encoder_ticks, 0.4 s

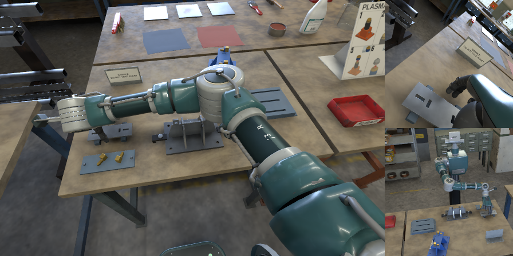R joints 81 -4 -97 82 43 -82 94, 538 214 48, 2 2 -100, 100 0 2, 75, tips 15 2 124, 24 92 125, 6 91 125, -10 40 66, -21 39 59. Torso joints 723. Base. Head -10 54. Camera 126 -13 555, 58 -10 -81, -17 -99 0
2969,1999,941,2981,2540,1120,3114,75,15,2,124,24,92,125,6,91,125,-10,40,66,-21,39,59,723,0,0,2048,1937,2661

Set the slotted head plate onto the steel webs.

2910,1995,974,2950,2486,1105,3071,74,15,3,124,24,92,125,6,92,125,-10,40,65,-21,39,59,723,0,0,2048,1938,2661
